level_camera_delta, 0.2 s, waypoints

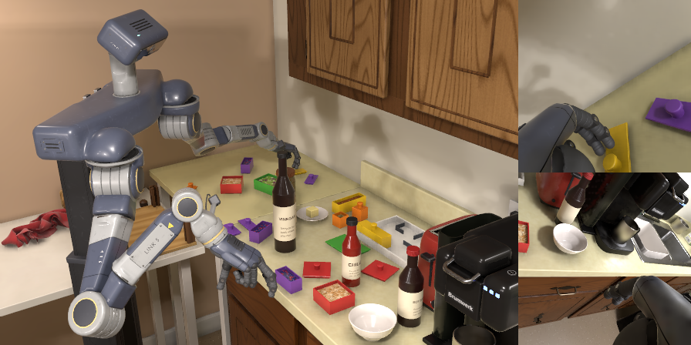R -65 771 1163, 0 100 0, 98 0 -21, 96, tips 15 -12 123, 23 106 124, 6 106 125, -10 40 66, -22 39 60. L 82 942 2252, 14 98 11, -77 18 -61, 28, tips 15 -25 124, 24 -68 125, 6 -68 125, -10 -40 66, -22 -39 59. Base. Camera 971, -2 39 92, 100 5 0

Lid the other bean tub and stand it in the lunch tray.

R500500500500500500500t500500500i500500500m500500500r500500500l500500500 L500501500500500500498t500498500i500502500m500502500r500500499l500500500 B500500500
